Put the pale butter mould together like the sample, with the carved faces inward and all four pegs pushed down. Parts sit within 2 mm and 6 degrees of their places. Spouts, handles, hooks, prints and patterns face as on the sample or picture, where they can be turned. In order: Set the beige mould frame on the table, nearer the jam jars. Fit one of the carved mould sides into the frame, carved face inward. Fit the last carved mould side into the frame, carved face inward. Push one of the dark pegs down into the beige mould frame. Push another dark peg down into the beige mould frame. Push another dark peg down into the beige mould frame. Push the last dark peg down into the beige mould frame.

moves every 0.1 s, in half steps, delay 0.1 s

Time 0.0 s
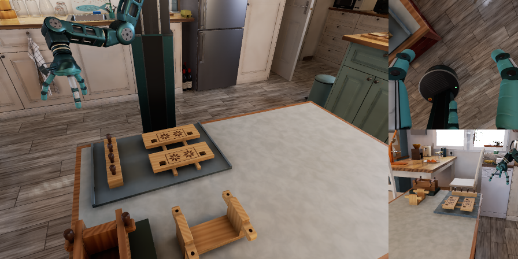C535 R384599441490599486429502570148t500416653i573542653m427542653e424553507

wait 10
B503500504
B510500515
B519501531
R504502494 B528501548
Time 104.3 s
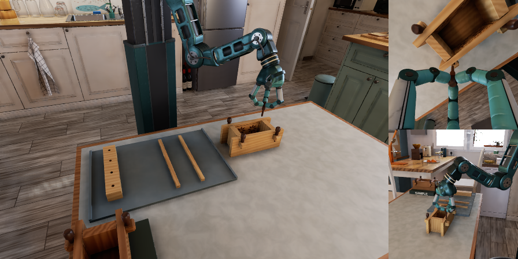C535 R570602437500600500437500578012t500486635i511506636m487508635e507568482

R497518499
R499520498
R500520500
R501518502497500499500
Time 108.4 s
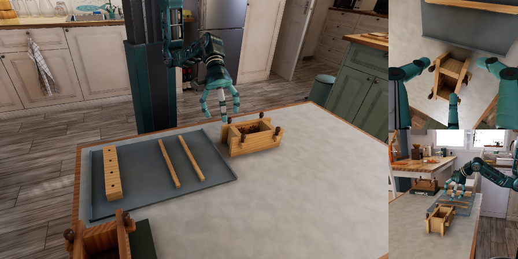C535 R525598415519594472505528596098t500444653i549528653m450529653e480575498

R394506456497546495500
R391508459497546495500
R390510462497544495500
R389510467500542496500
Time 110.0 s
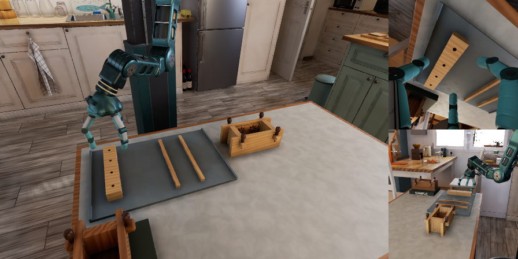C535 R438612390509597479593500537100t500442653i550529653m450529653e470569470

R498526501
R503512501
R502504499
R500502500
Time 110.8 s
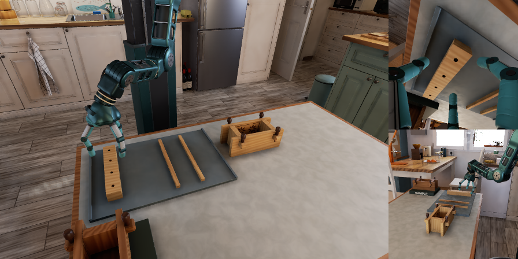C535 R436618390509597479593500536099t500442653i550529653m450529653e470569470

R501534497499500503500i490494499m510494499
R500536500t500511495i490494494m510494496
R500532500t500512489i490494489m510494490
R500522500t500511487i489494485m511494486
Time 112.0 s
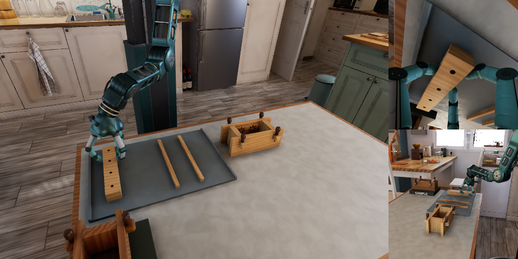C535 R437628389507597478593501536044t500462645i523513637m477513638e470569470

R491506534501494497500t500529477i479488482m520488481
R488506547504492498500m518490484
R491502543504492498500t500531480i483490486m514492489
R491500531501494497500i485491488m511493492
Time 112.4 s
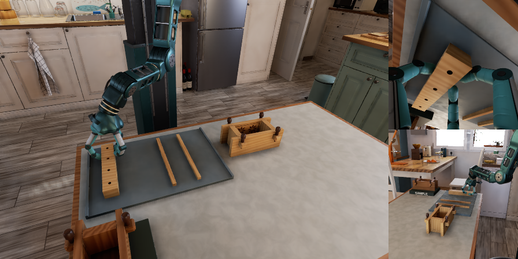C535 R435629394508597479592501540036t500457641i517510633m485509632e471571475

R497500515
R499500507i486490488m509494494
Ri486490487m509493493
Ri486489487m509493493
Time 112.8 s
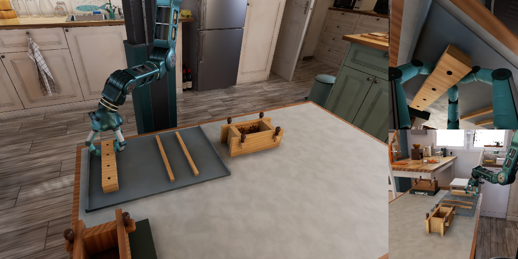C535 R434629398509597479591501541036t500457641i516509633m486508632e471572478

Ri486489487m508493493
Ri486489487m508493494
Ri486488487m508492494
R501500502i486488487m508492494
Ri487488487m508492494
Ri487488486m507492494
Ri487487486m507492494
Ri487487486m507492494
Rt500518493i493493494m504496498
R500496500t500499500i499500500m501500500
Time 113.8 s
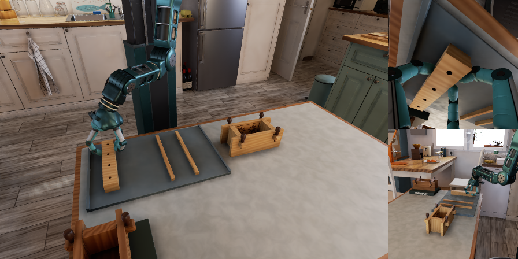C535 R434629398509597479591500541036t500457641i516509633m486508632e471572478

R500490500t500499501i501500500m499500500
R500484500i502501500m498501500
R500478500t500499503i502501500m497501500
R500478500t500497504i503502500m497502500
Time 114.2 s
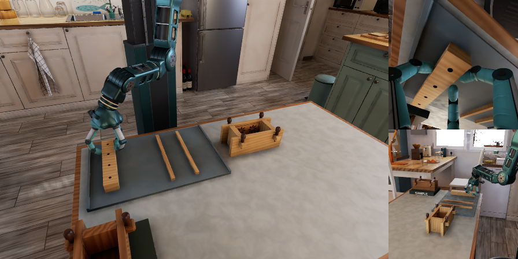C535 R434627398509597479591500542039t500454642i518510634m485508632e471572478

R500470500t500495509i513508507m488507507
R500458500t500494509i518511517m482511518
R501438502499500503500t500498506i517510517m481511519
R505420509497500508500t500503502
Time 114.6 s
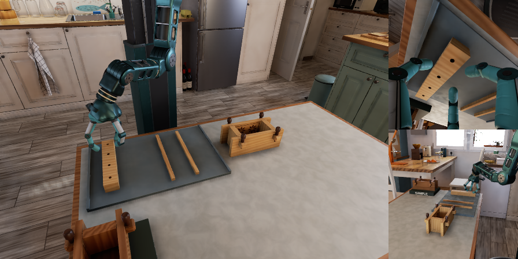C535 R434619398509597479591500542064t500448652i531518645m472516644e471572478

R514414522494504514500t500505500m494504505
R523420540489506522500t500505500
R524434546484508526500t500504500
R522448543485506523500t500503500
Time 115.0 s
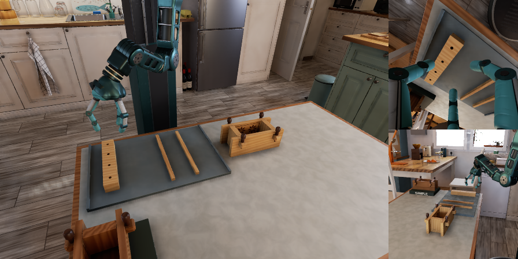C535 R437603404497596473591514539073t500453653i538522652m462522652e474573483

R516462530489504517500
R510476520494502510500
R503488510496502506500
hold
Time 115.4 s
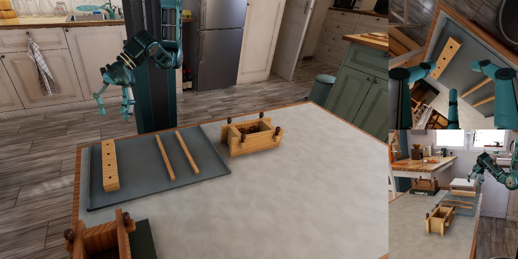C535 R440595409485593466590527534072t500455653i538522652m462522652e478574493

hold
hold
hold
hold
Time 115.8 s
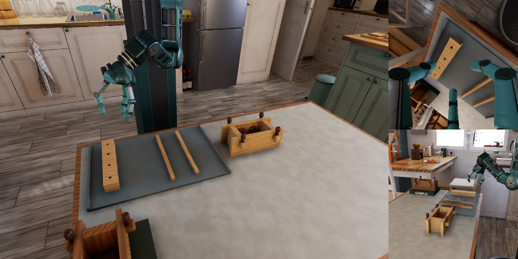C535 R439595410484593466590528534072t500455653i538522652m462522652e478574493

hold
hold
hold
hold
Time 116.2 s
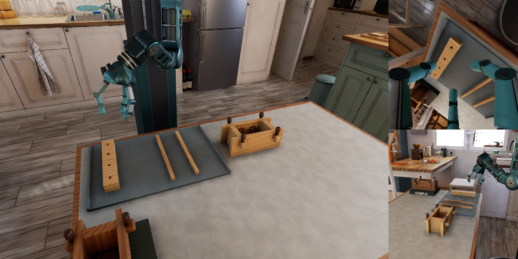C535 R439595410484593466590528534072t500455653i538522652m462522652e478574493

done
